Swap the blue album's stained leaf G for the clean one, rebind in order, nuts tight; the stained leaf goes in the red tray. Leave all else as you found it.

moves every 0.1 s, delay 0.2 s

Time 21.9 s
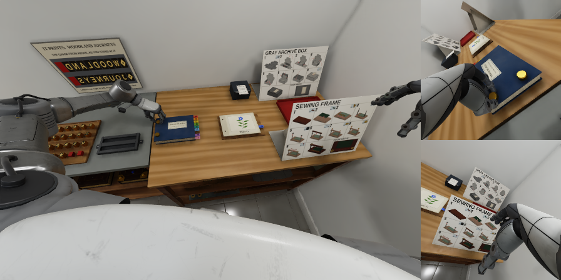C557 R632577320500600500517500599104t509490633i525612635m507613635r489613631e628482217 L423657384499600499401499486014t516464633i526433635m506435634r489453560e375572313 E509557

Lt501468486i497517494m500511495
Lt501468485
Lt501468486
L501499497500501500500t500483494i498509497m500506497
L501498497500503500500t500501500i500501500m500501500
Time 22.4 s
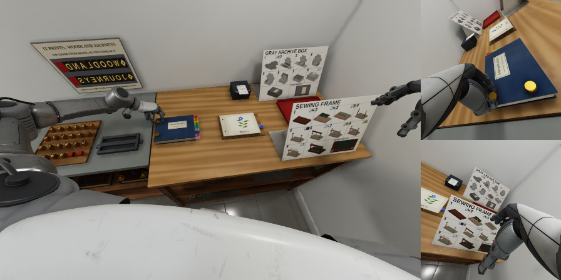C557 R632577320500600500517500599104t509490633i525612635m507613635r489613631e628482218 L423657384500600500410500457014t516464633i526433635m506435634r489453560e368568306 E509557

L502498498500504500500i500499500m500499500
L501497498500504501500t500501500
L501496497500515501500i500499500m500499500
L502495498500535500500t500500499i500499500m500499500
L502495499500548500500t499504500i500496500m500496499
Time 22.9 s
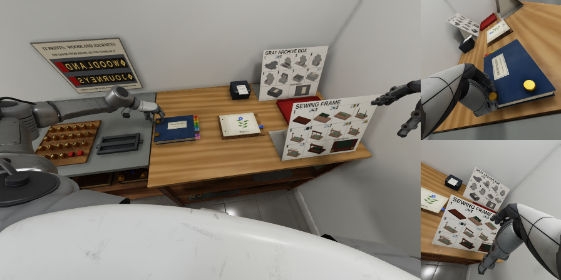C557 R632577320500600500517500599104t509490633i525612635m507613635r489613631e628482217 L423657383500600500405499469019t516466633i526431635m506432635r489453560e369569308 E509557

L502495500500553500500t499508500i500494500m501493499r500502505
L501497500500554500500t499507501m501494500r500503507
L501498500500554501500r500503507
L501498499500553502500m500499501r500501506
L501497499499554502500
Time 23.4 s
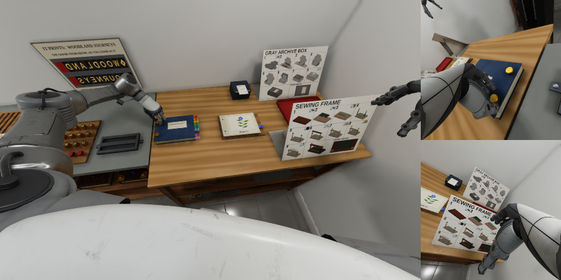C557 R632577320500600500517500599104t509490633i525612635m507613635r489613631e628482217 L424656383501600501414500551032t515473634i526425635m507426634r489456566e384574321 E509557

L501497499499554502500r500500503
L501498499500554502500
L500499499500554501500
L500499499500553501500
L500499499500553502500
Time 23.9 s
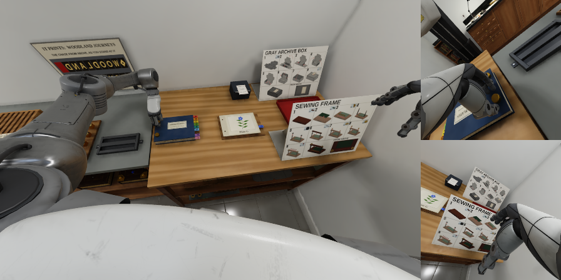C557 R632577320500600500517500599104t509490633i525612635m507613635r489613631e628482217 L424655383501600501497499600033t514474634i526425635m507425635r489457571e405571335 E509557

L499498499500554502500
L499498499500554501500
L499499498500553500500
L499499498500553500500e492474500
L499499498500553501500
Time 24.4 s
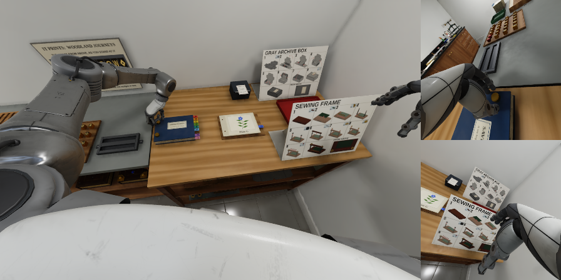C557 R632577320500600500517500599104t509490633i525612635m507613635r489613631e627482217 L424655383500600500583500556033t514474634i526425635m507425635r489457571e407559338 E509557

L500499498500553501500
L500499498500552500500
L499499499500552500500
L498501498500552500500
L498502498500553499500
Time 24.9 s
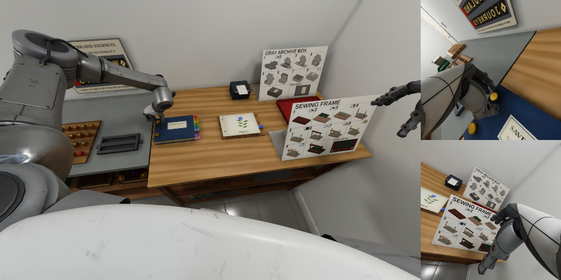C557 R632577320500600500517500599104t509490633i525612635m507613635r489613631e628482217 L424655383499600500592501460033t514474634i526425635m507425635r489457571e399546336 E509557

L498504498500553499500e475486483
L499503499500541499500e485490489
L499501499501519499500
hold
hold
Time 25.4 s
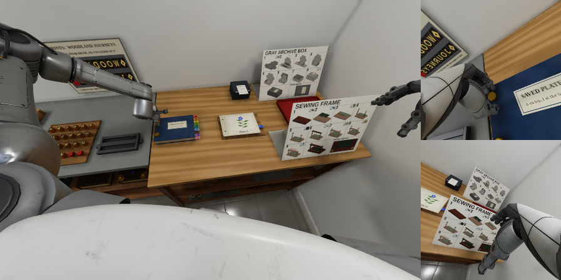C557 R632577320500600500517500599104t509490633i525612635m507613635r489613631e628482218 L424657383499600500529500404033t514474634i526425635m507425635r489457571e388537329 E509557

hold
hold
hold
L498501499t500497500i499502500m500503500
L498502500t501494500i499506500m500506500
Lt501491500i500509500m500504500
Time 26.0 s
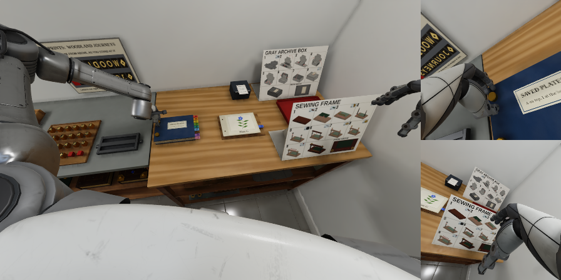C557 R632577320500600500517500599104t509490633i525612635m507613635r489613631e627482218 L424657382500600500529500404033t514474634i526425635m507425635r489457571e387537328 E509557

L499501500500499500500t501495500i500504500m500505500
Lt501495500i500498500m500499500
L499501499500500500500t501495500m500499500
hold
L499502499500496500500t501494498i500504500m500504499
